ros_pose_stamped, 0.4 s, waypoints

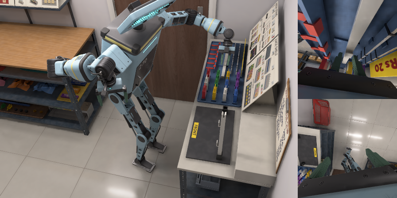R 220 -508 435, 0 -1 -100, -82 -57 1, 110. L 475 426 49, 12 -61 -79, 98 21 -1, 32. Base. Camera 949 -1276 1448, -40 59 -70, 87 48 -10
right_pose: {position: {x: 0.2200, y: -0.5078, z: 0.4346}, orientation: {x: 0.887, y: -0.462, z: 0.000, w: 0.004}}
right_gripper: {position: 0.1100}
left_pose: {position: {x: 0.4755, y: 0.4261, z: 0.0489}, orientation: {x: 0.592, y: 0.737, z: -0.210, w: 0.250}}
left_gripper: {position: 0.0318}
base: {forward: 0.0000, left: 0.0000, turn_left: 0.000}

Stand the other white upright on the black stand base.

right_pose: {position: {x: 0.2198, y: -0.5080, z: 0.4346}, orientation: {x: 0.887, y: -0.462, z: 0.000, w: 0.004}}
left_pose: {position: {x: 0.4799, y: 0.4097, z: 0.0269}, orientation: {x: 0.592, y: 0.737, z: -0.209, w: 0.250}}
base: {forward: 0.0000, left: -0.0001, turn_left: 0.000}
